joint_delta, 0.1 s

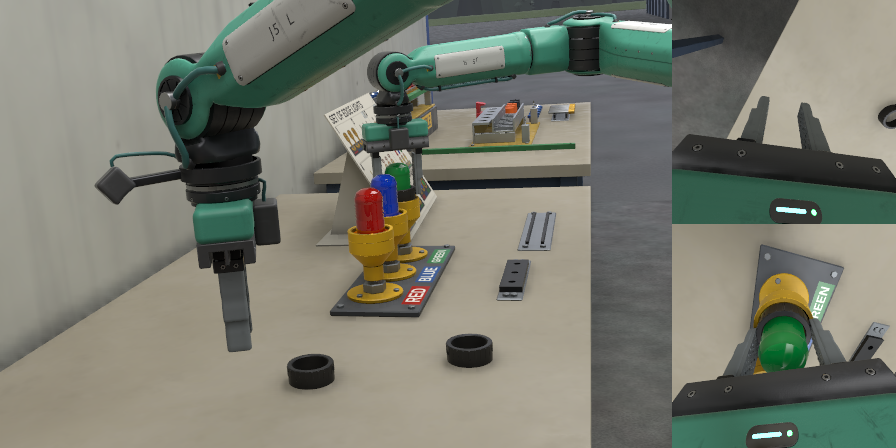R joints 100 58 -101 87 -85 87 -85, 635 -415 137, 0 1 -100, -92 -40 0, 58. L joints -43 134 28 94 121 -68 45, 603 405 181, 0 1 -100, 36 -93 -1, 34. Torso joints 586. Base. Camera 297 1076 442, 29 -93 -23, -96 -28 -8

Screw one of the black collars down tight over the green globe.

R503501495501501497773497 L500500500501499501501500 T501
